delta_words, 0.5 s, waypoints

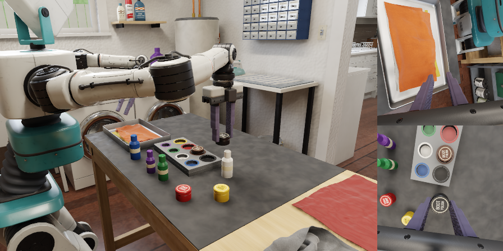R 102 318 846, 0 100 0, 82 0 57, 47. L -325 341 1277, -37 83 -42, -69 -55 -48, 32. Base. Camera 448, -1 31 95, 100 3 0

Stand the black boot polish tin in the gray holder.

R left 42 down 46 away 49 tipaway 0 close 3 L right 0 tipaway 0 B500500500
